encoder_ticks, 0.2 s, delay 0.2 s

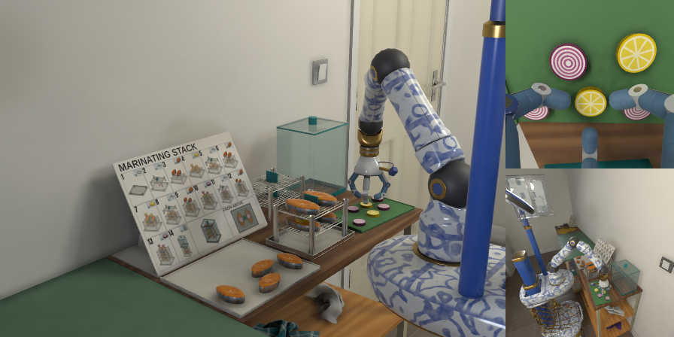R joints 16 39 -26 100 22 46 -108, 446 -278 29, -1 0 -100, 57 82 0, 45, tips 0 -30 132, 27 15 133, -26 15 132. Torso joints 502. Base. Camera -463 1278 704, 63 -71 -30, -75 -66 -1
2234,2496,1752,3187,2303,2576,814,45,0,-30,132,27,15,133,-26,15,132,502,0,0,2048

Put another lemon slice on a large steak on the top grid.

2242,2517,1765,3191,2313,2549,808,46,0,-31,133,26,15,132,-27,16,133,502,0,0,2048
